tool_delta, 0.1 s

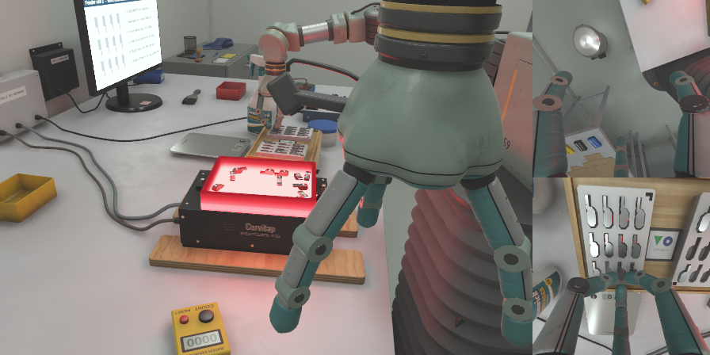R 32 407 1165, 1 100 -1, -63 0 -77, 12, tips 0 -14 147, 12 7 147, -12 7 146. L 90 191 233, 0 100 0, 5 0 100, 142, tips 0 82 147, 71 -41 147, -71 -41 147. Base. Camera 517, 1 45 89, 100 -2 0

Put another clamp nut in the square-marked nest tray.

R500500499500500500506t500497500i503502500m497502500 L500500500 B500500500
